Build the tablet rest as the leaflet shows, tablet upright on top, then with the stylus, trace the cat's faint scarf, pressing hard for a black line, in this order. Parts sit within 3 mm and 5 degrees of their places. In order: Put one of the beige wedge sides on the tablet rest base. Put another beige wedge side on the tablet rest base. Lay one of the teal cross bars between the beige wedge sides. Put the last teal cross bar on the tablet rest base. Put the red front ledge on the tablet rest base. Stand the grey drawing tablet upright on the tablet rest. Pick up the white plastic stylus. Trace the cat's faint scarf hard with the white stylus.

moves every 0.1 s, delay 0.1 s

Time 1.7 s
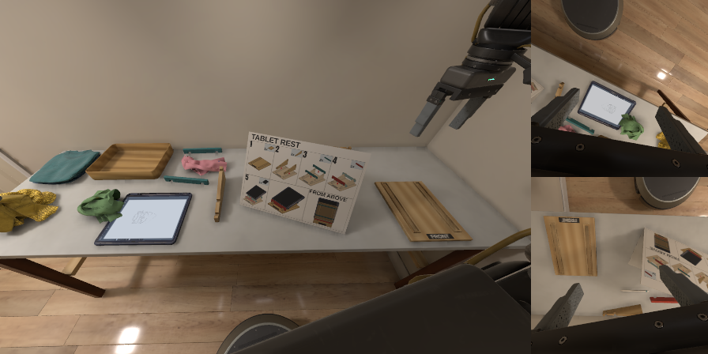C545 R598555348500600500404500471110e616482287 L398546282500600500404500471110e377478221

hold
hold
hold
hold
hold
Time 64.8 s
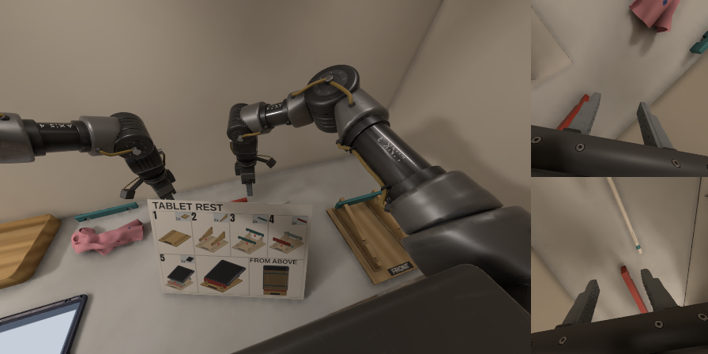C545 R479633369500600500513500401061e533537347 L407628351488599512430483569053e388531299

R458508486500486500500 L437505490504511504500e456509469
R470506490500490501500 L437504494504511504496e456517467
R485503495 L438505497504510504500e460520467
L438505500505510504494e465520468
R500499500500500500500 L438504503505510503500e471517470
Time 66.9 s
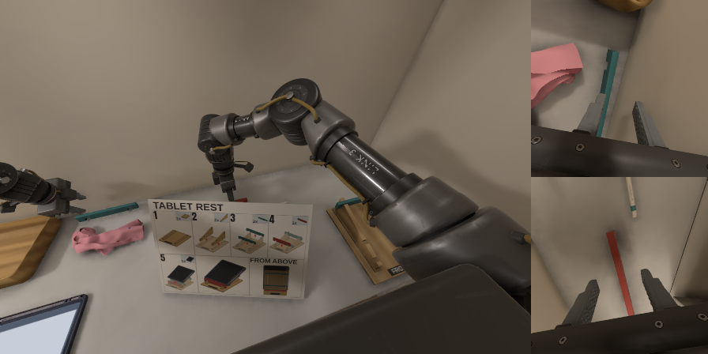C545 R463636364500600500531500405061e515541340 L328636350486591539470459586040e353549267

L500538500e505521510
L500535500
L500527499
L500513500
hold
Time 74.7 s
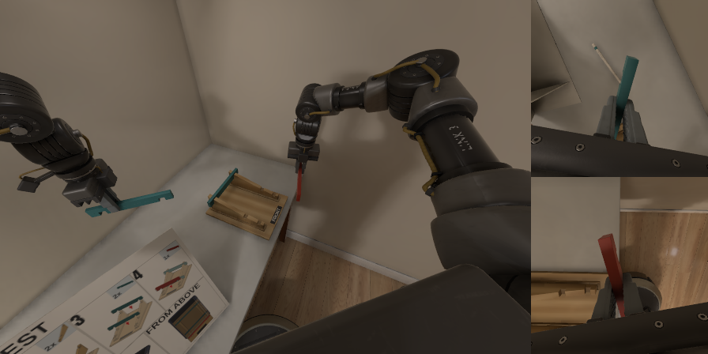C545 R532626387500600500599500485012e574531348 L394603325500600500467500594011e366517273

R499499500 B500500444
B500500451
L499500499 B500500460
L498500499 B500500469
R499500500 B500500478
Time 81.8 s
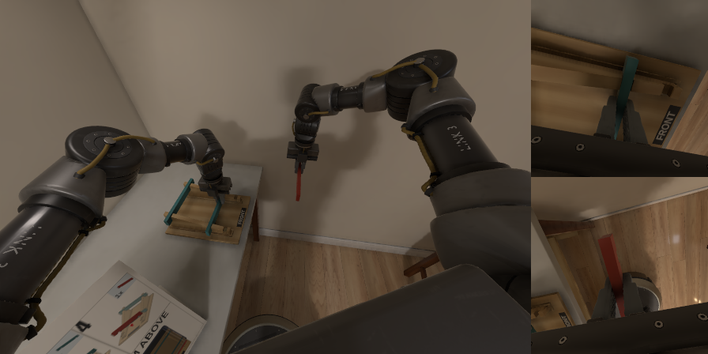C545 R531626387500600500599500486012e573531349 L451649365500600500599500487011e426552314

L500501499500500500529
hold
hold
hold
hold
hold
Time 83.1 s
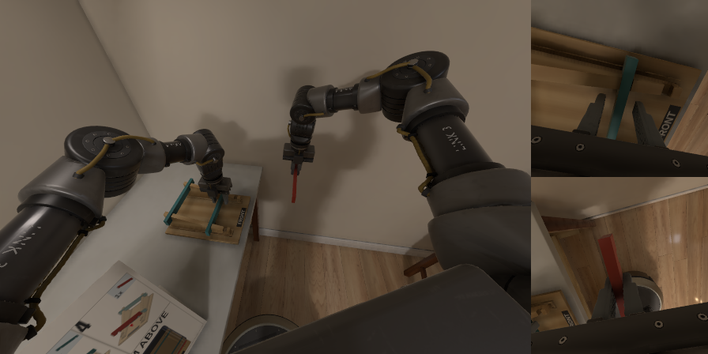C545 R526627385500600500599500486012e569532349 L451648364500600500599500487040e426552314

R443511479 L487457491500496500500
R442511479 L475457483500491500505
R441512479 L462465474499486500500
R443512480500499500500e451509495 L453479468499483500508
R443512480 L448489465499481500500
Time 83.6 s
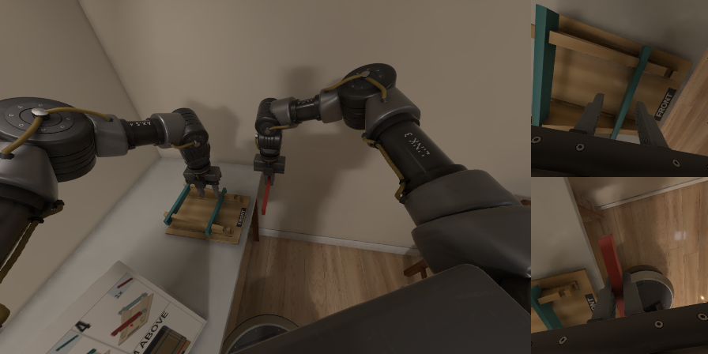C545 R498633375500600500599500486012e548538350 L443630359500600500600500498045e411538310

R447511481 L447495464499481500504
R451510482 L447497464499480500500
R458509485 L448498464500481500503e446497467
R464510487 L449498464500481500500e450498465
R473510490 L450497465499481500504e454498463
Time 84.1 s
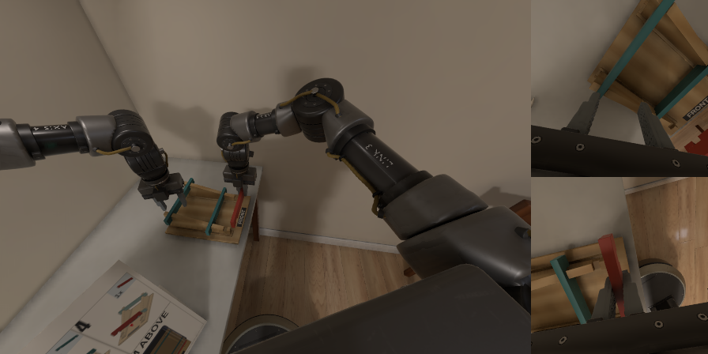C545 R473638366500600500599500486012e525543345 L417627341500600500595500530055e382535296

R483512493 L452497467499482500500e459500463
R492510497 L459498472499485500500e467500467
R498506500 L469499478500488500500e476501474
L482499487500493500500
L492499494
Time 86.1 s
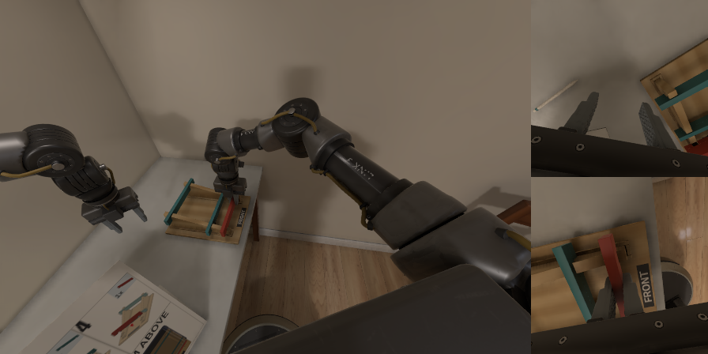C545 R466647363500600500599500487012e517551342 L393626324501600500582499558059e362535277

hold
R500502499
R500504499499500501500
R500504500
R501503500
hold
R500501499
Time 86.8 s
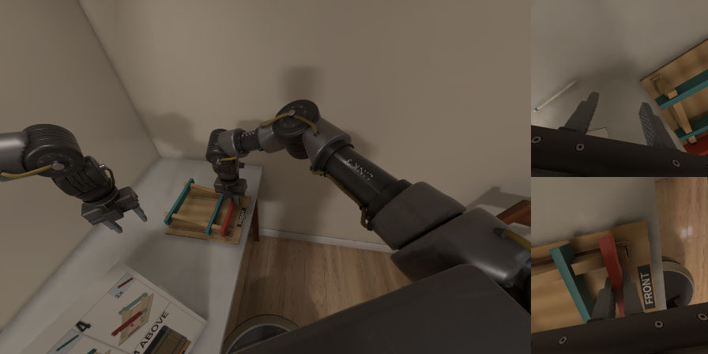C545 R465649363499600499599501487012e517552342 L393626324501600500582499557059e362535277

R499500500
R498501500
hold
R499501500
hold
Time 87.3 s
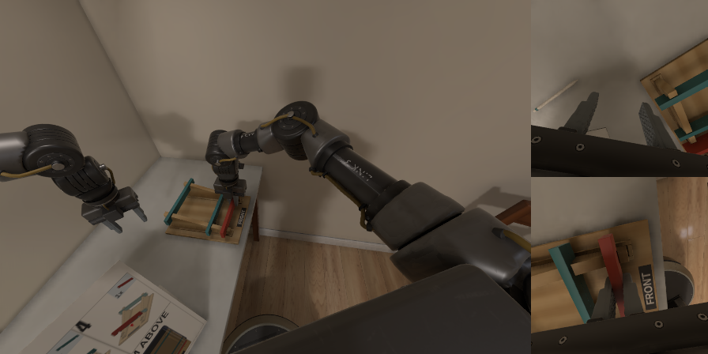C545 R465649362499600499599500487012e517552342 L393626324501600500582499558059e362535277

R500502500
R500503500
R501505500
R501504500
R501503500
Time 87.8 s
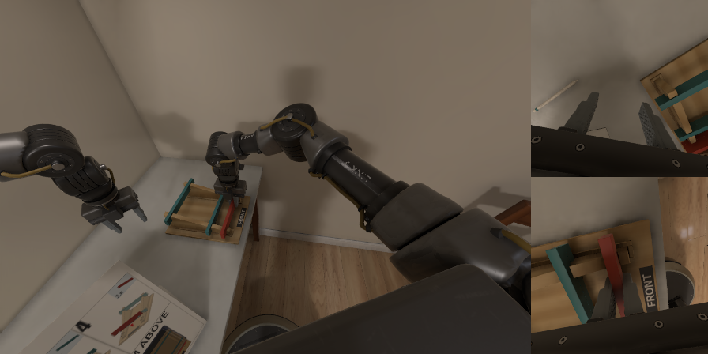C545 R465651363499600499599500487012e516553341 L393626324501600500582499558059e362535277

R500501500
hold
hold
R500500500500500500529
hold
hold
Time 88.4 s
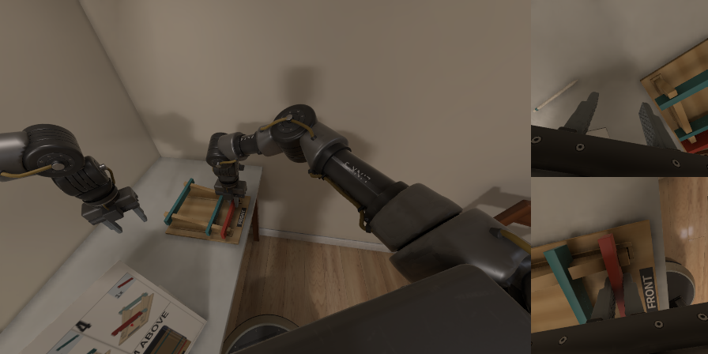C545 R465651363499600499599501487020e516554341 L393626324501600500582499558059e362535277

hold
hold
hold
R500494499
R500482499
R500465500500500500504
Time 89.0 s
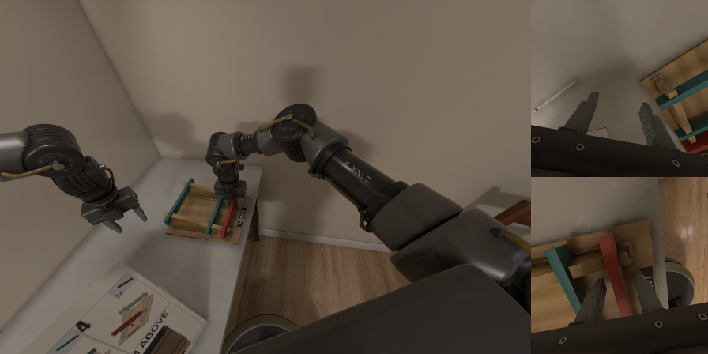C545 R465650362499600499599501487041e516554341 L393626324501600500582499558059e362535277

R501450501
R500441500500500500511
R500436500
R500437499500500499506
R500439500e500457489 L500500500
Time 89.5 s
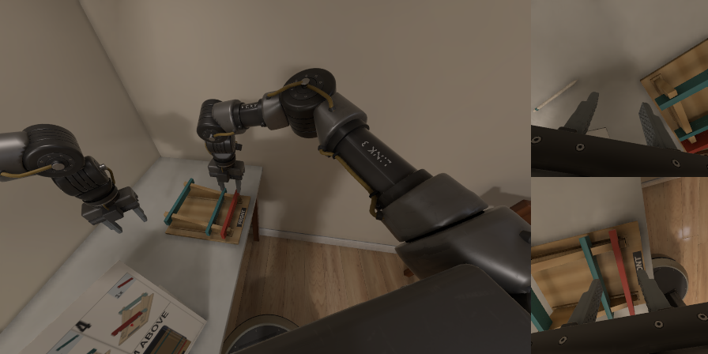C545 R465624363499600500599501486057e520537342 L393626324501600500582499558059e362535277

R500448499e499460487
R500460500e500470489
R501476500e499483493
R500489501
R500498500500500500503
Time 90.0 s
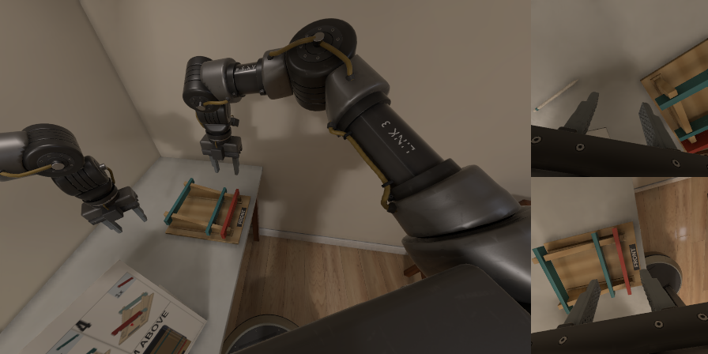C545 R465603363500600500599500486058e520520337 L393626325501600500582499557059e362535277

R500500500500500500500
hold
hold
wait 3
B500500504
B500500509
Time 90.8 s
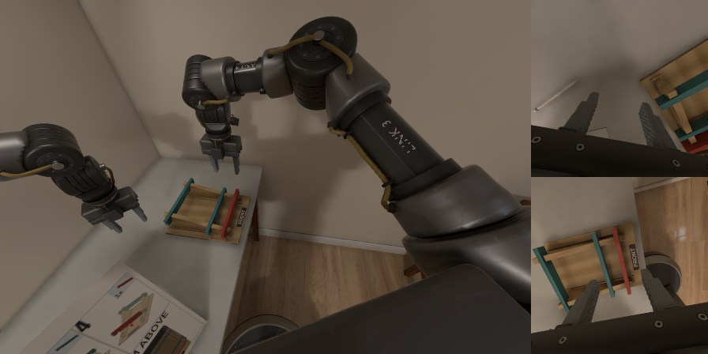C545 R465603363500600500599500486061e520520337 L393626324501600500582499558059e362535277

B500500515
B500500520
L499500499 B500500525
R499500500 B500500529
B500500534
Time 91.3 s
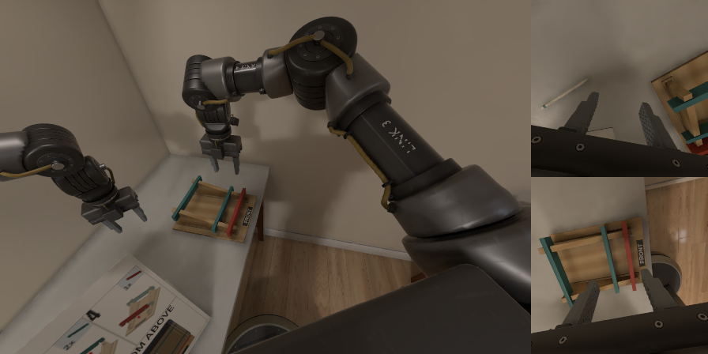C545 R465603363500600500599500486061e520520337 L393626324501600500582500558059e362535277

B500500539
B500500544
B500500548
B500500552
L500500499 B500500556
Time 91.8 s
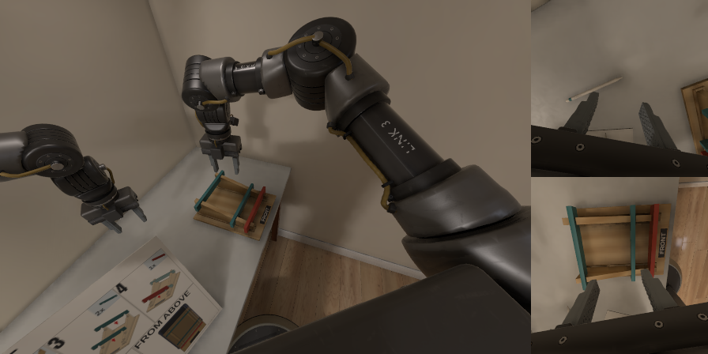C545 R465603363500600500599500486061e520520336 L393626324501600500582500558059e362535277

R500500499 B500500560
L499500499500499500500 B500500563
R499499499 B500500567
B500500570
B500500573
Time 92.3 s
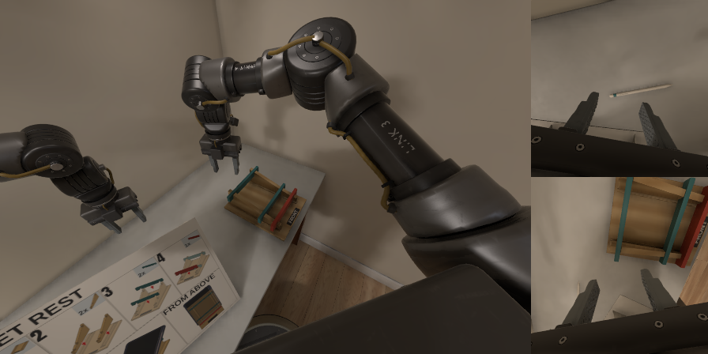C545 R465603363500600500599500486061e520520336 L393626324501600500581500558059e362535276

B500500576
R500500499 B500500578
B500500582
L500499499 B500500584
B500500585
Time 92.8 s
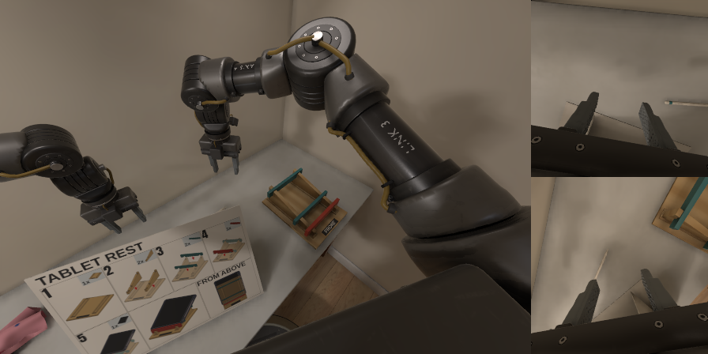C545 R464603362500600500599500486061e520520336 L393626324501600500581500558059e362535276

B500500587
B500500589
B500500590
B500500590
R500499500500499500500 B500500592
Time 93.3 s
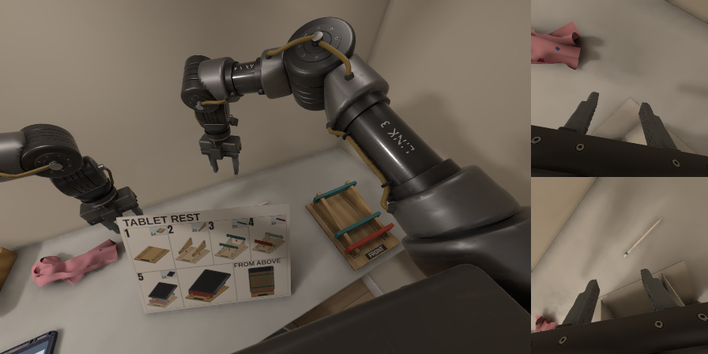C545 R465603362500600500599500486061e520520336 L393626324501600500581499558059e362535276

B500500592
L500500499 B500500592
R500500499 B500500592
B500500591
B500500590
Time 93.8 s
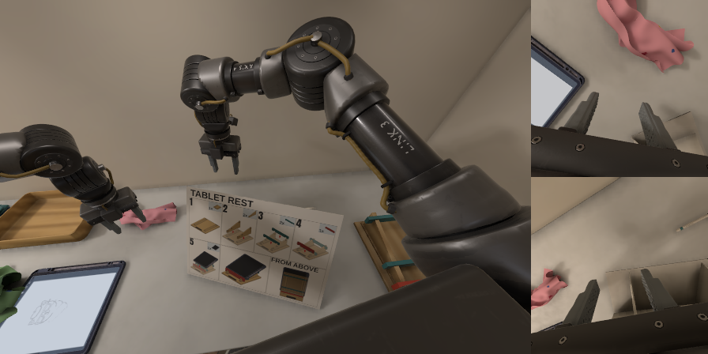C545 R464603363500600499599500487061e519520336 L393626324501600500581499558059e362535276

B500500590
B500500588
B500500586
B500500584
B500500580
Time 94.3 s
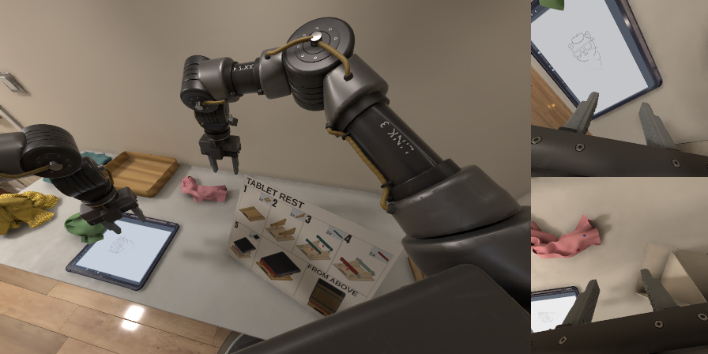C545 R464603362500600499599500487061e519520336 L393626324501600500581499558059e362535276

L501499500 B500500578
B500500577
B500500575
L500500500 B500500570
R501500500 B500500567
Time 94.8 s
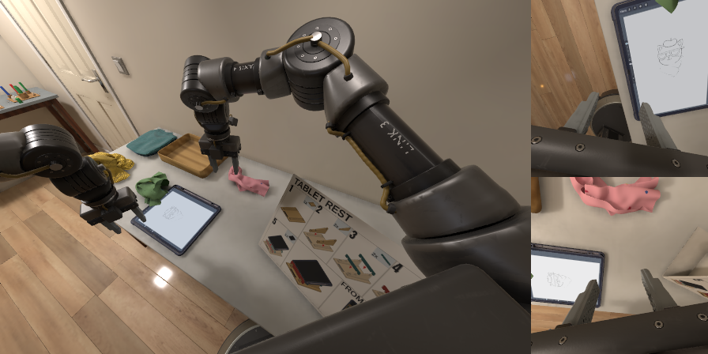C545 R464603362500600500599500487061e519520336 L393626324501600500581499558059e362535276

B500500562
B500500560
B500500556
R501499500 B500500552
L501500500 B500500547
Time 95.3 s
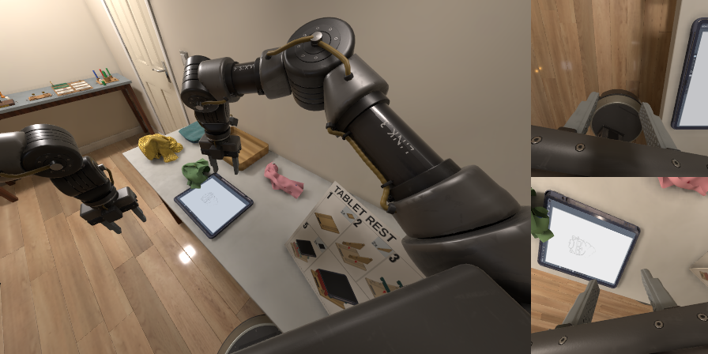C545 R464603363500600500599500487061e519520336 L393626324501600500581499558059e362535276

R501499500500501500500 B500500544
R501500500 B500500538
B500500533
B500500528
L501499501 B500500524
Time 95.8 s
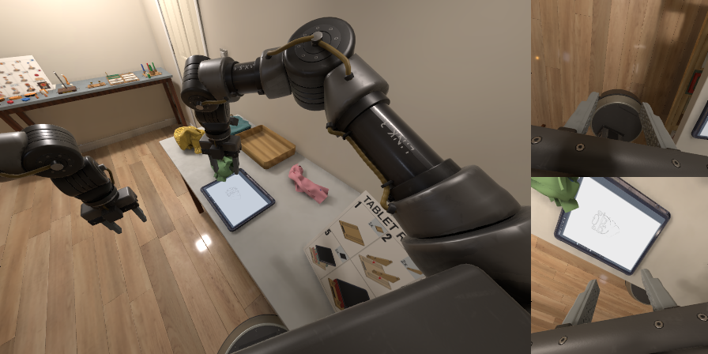C545 R465603363500600500599500486061e520520337 L393626324501600500581499558059e362535277

R501500500 B500500519
B500500514
B500500509
R501500500
hold
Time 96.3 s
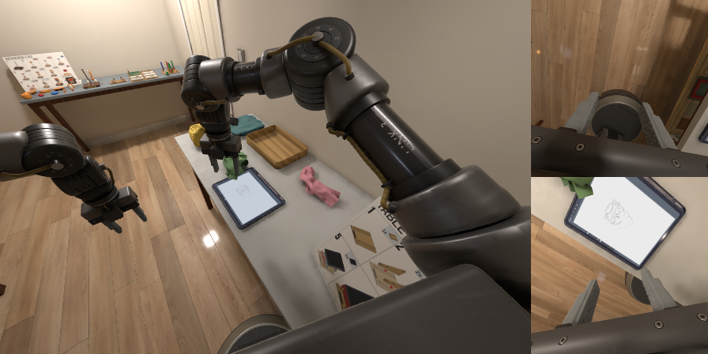C545 R465603363500600500599500486061e520520337 L393626324501600500581499558059e362535277

hold
hold
hold
R506507507500496501500 L509502506501500499500
R513516515500491503503 L520504513501500498503
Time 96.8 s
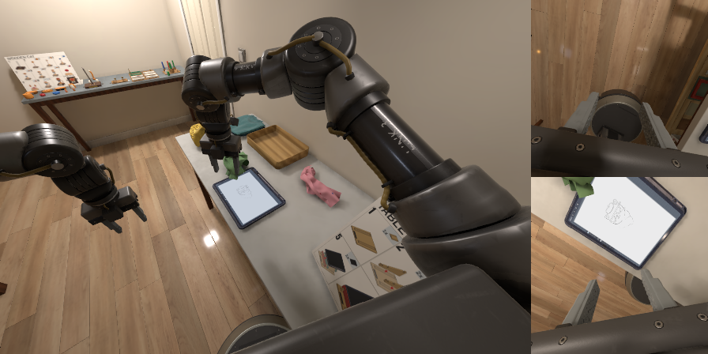C545 R465603363500600500599500486061e520520337 L393626324501600500581500558059e362535277

R523527525500485505500 L533507522502500497500
R529534531500481507505 L542509529502500497504
R532538534500479508500 L547511533503500497500
R533539535499477508500 L550511534503500496500
R533539535499477507500 L549511533503500495500e533511529
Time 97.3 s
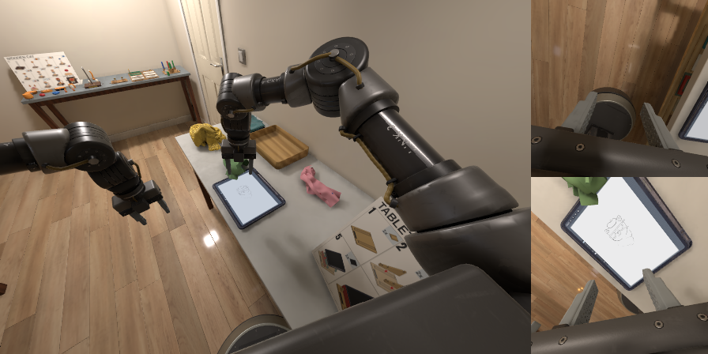C545 R475616374492600498599508512066e532528344 L409629335505600503581494558063e371539288

R532538534499478507504 L549511533503500495504e534511527
R531537533498478507500e511537509 L549511533504500496500e537511526
R530535531497480506500e501541507 L550511534504500496500
R524528525498484505500e494537501 L550510534504500496500
R516520517499489503500e492523500 L549511533503500495500
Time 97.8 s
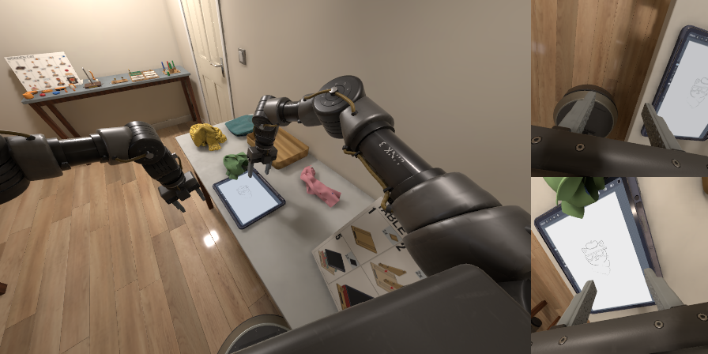C545 R491635391482598489586521547070e539544349 L433635353512599508580485558067e389545302

R507509508500494502500e496512498 L546509531503500495500
R503503502 L542509528503500496503
L533506523503500497500
R500500500500500500500 L524505516
L511502509502500499500
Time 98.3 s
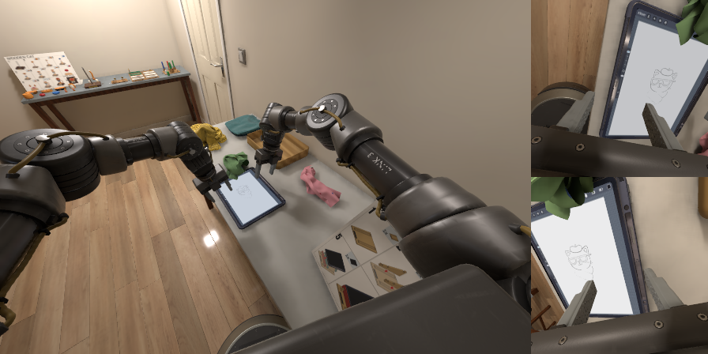C545 R495640396480597486580524556070e537551349 L455640368519597512579477557070e409551311

hold
hold
R500499499 L500500499
hold
hold
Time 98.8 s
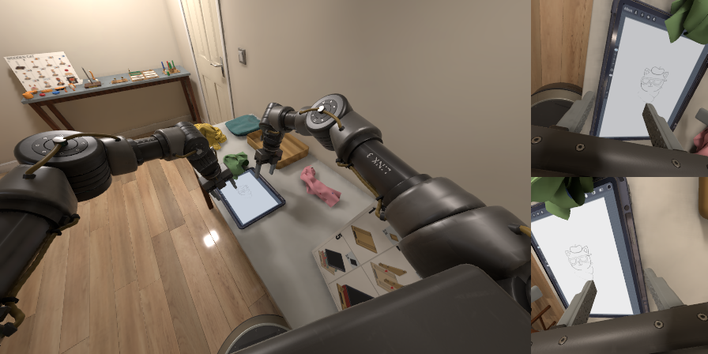C545 R495640396480597486580524556070e537551349 L458640370520597514579475556070e412552312

hold
hold
hold
hold
R500509500 L501509500
R499518499e494518498 L501518500
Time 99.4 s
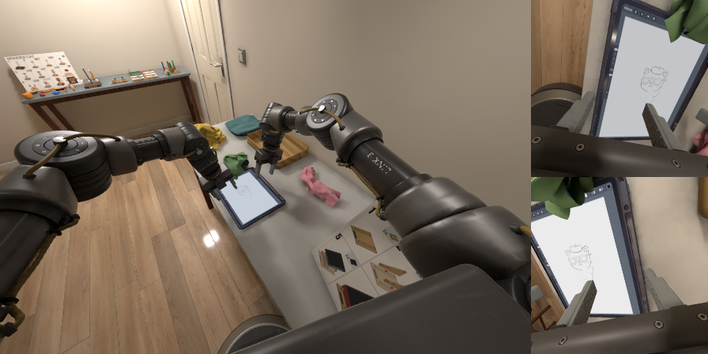C545 R495640396480597486580524556070e537551349 L458640370520597514579476556070e412552312

R498528498 L501528500
R498531499 L501530501
R500528499500499500500 L501528500
R500520500 L501520501
R496511497 L504510502
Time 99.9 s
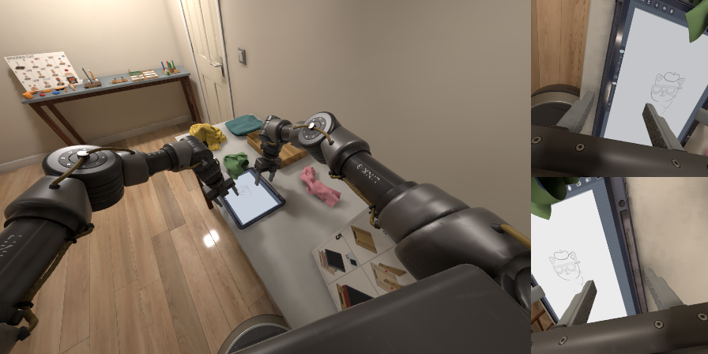C545 R495653395481597486579524556070e533562348 L459653370520597514579476556070e415561312

R493504495 L507504504
R491500494 L509500506
R491499493 L509500506
R491499493 L509499505
hold
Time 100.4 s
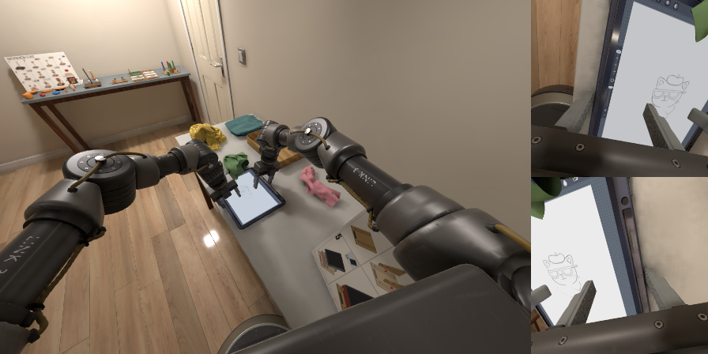C545 R493656395481597487580523556072e532564347 L460656371519597513579477557073e420563313

R493499491 L510498502
R495499488 L512498500
R497499486 L513498497
R497499485 L514498496
R497499485 L515498495
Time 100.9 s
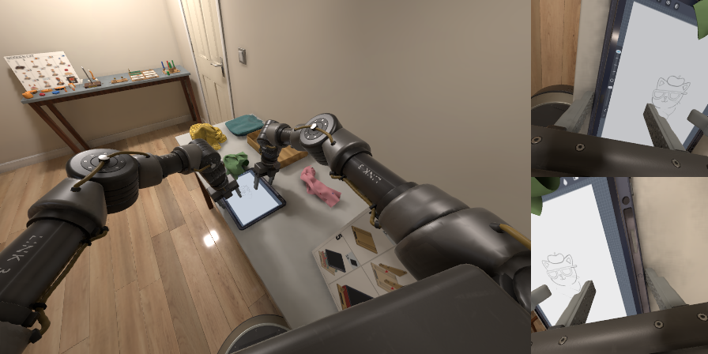C545 R494656393482598488580521556072e536561348 L461656370517598512580479557073e421563312

R497498486 L515498495
R496498488
R494498490
hold
hold
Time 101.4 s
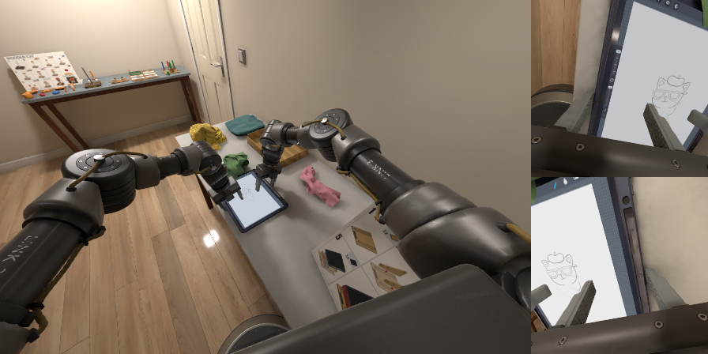C545 R496656390483598488580521556073e540560350 L463656368517598512580479556073e419563312

hold
R496498487 L514497496
R501498479 L519497488
R505498473 L523497482
R508498471 L525497480
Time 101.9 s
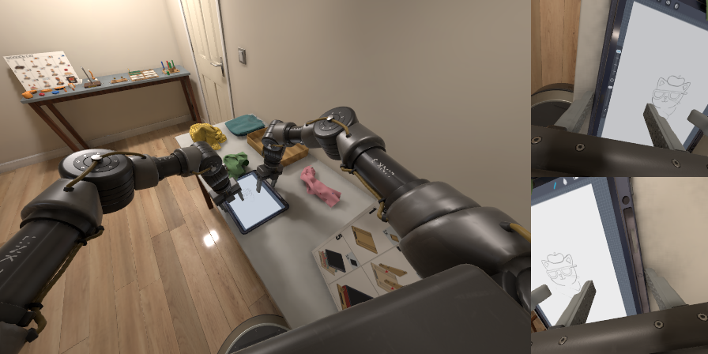C545 R498656388483598488580521556073e545558350 L465656365517598512580479557073e418563312

R508497471 L526497480
R507497471 L525496481
R506496472 L524495481e498499500
R506493472 L523492482
R503481476 L521480486
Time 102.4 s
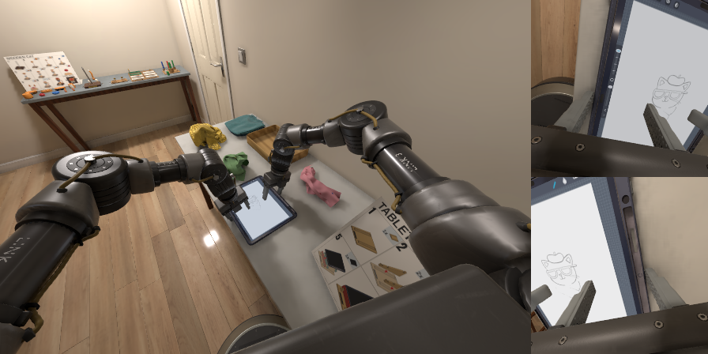C545 R505656377483598488580521556073e560556352 L472656354517598512580479556073e416563312

R499467482498499503508 L516466492502500497507
R494456489 L512454498502500497500
R492452492 L509451501
R491450494 L508449503
R492450494 L508448504
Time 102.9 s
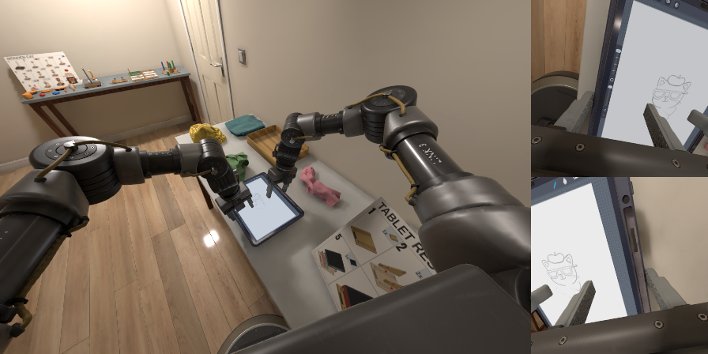C545 R509641372483598488580521556074e568546351 L476642349517598512580479557073e414554312

R492450494 L509448504
R493450494 L509448504e498466496
R492450494 L508449504e499466495
R491449495 L508448504
R491449495 L508448503
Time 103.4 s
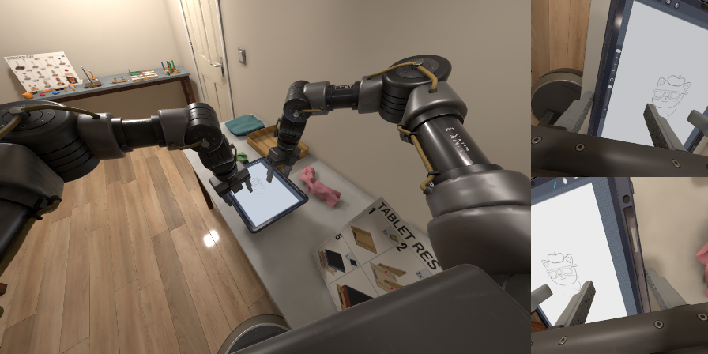C545 R509618372483598488580521556074e571531349 L476619349517598512580480557073e413538310

R491449494 L508448503e501464491
R491449494 L508448503e502459488
R492450494 L508449503e503463488
R492452494e496470488 L508451503e503469489
R492455494e494467485 L508454504e504469488
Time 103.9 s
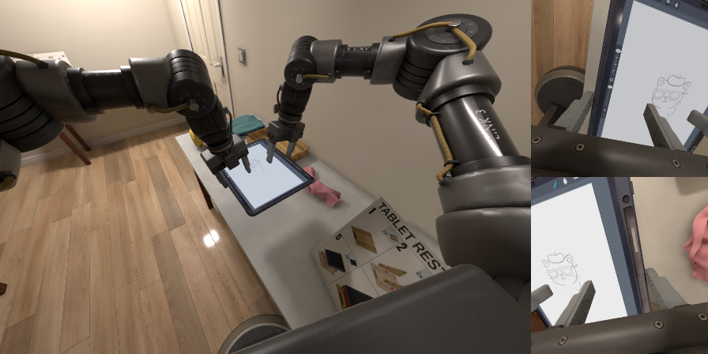C545 R509595372483598488580521556074e571518344 L476595349517598512580480557074e414520306

R491464495e494473487 L508462504e505471487
R492473494 L508471503e503479490
R492484494 L508483503e501490495
hold
L508496504
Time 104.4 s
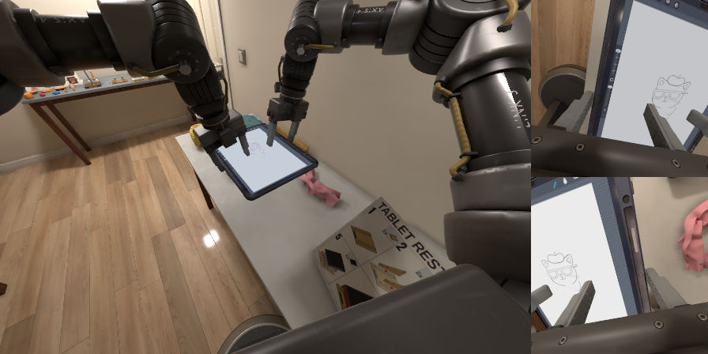C545 R509580372483598488580521556074e569506339 L476580349517598512580480557074e417508301

hold
hold
hold
hold
B500500498
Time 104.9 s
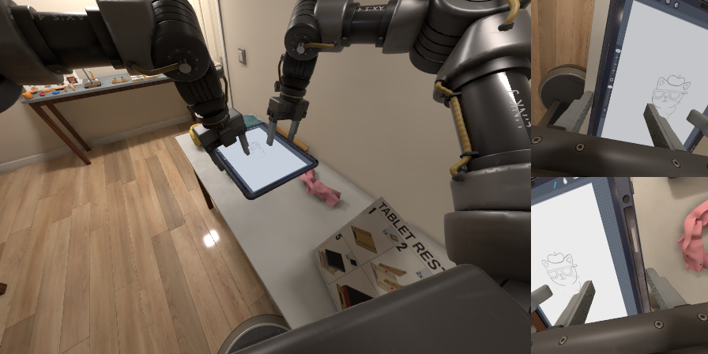C545 R509580372483598488580521556074e569506339 L476580349517598512580480557074e417508301

B499500495
B499500492
B498500490
B498500488
B497500486
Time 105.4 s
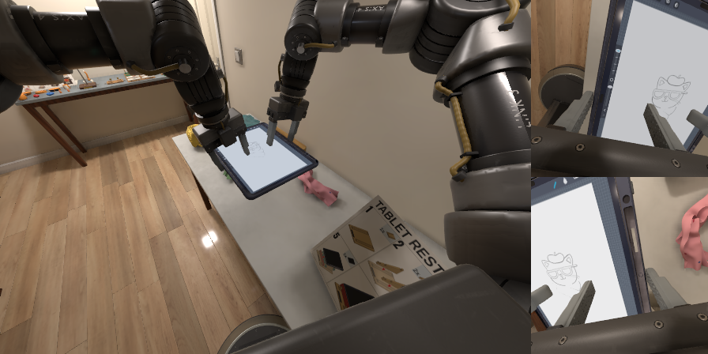C545 R509580372483598488580521556074e569506339 L476580349517598512580480557074e417508301

B498500484
B497500483
B497500482
B497500482
B497500482
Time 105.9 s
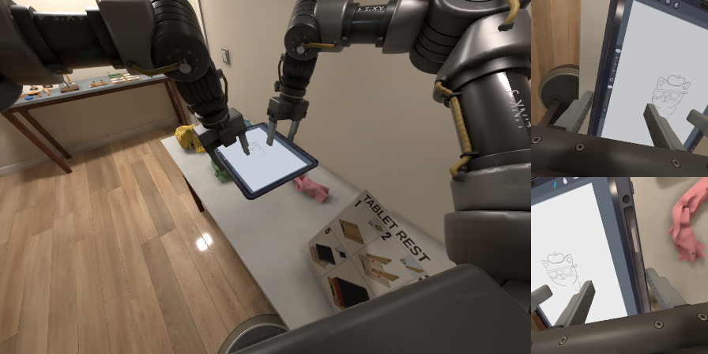C545 R509580372483598488580521556074e569506339 L476580349517598512580480557074e417508300

B497500483
B497500484
B498500485
B498500487
B498500489
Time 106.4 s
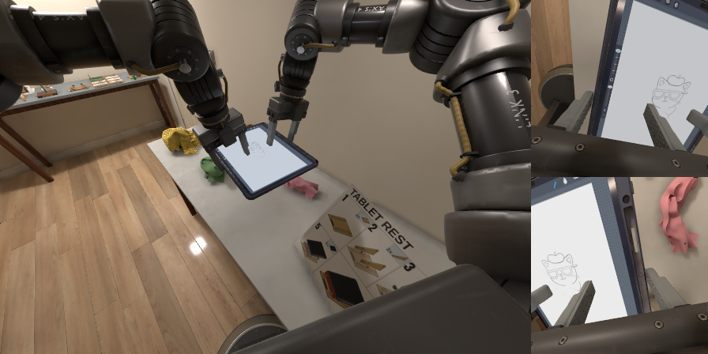C545 R509580372483598488580521556074e569506339 L476580349517598512580480557074e417508301

B498500492
B499500494
hold
B500500497
B499500495
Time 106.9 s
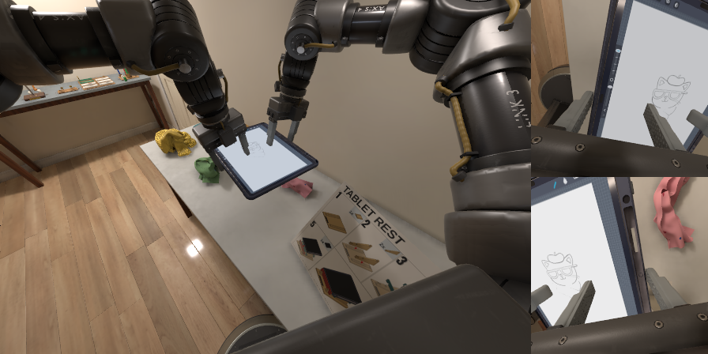C545 R509580372483598488580521556074e568506339 L476580349517598512580480557074e417508301

B498500488
B497500481
B496500474
R494496494 L510496503 B495500468
B494500461
